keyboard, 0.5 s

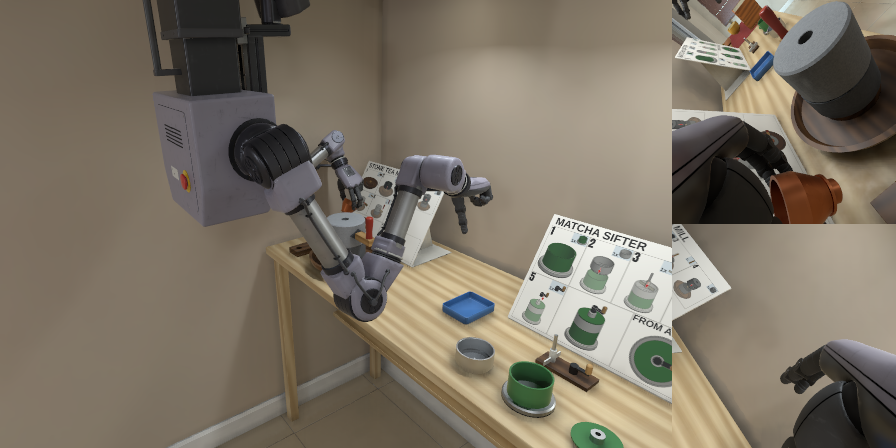R 333 400 1066, 35 92 19, 52 -36 78, 96, tips 15 -11 123, 26 104 125, 5 104 125, -11 40 66, -27 38 60. L 38 535 1578, 9 98 16, -56 -8 82, 52, tips 15 -12 124, 23 -79 125, 5 -78 125, -12 -41 57, -27 -38 53. Base. Camera 688, -1 36 93, 100 3 0

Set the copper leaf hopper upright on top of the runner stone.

L> a11 r63 s79 i2 e19 l17 x15 ring 0 -3 -1 little 0 -1 -2
